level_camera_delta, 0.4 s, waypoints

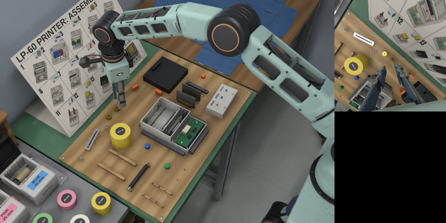R -147 1023 840, 1 100 -1, -39 1 92, 30. Base. Camera 1093, 0 79 61, 100 0 0

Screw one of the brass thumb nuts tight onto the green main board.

R488523505501492502500 B500500500
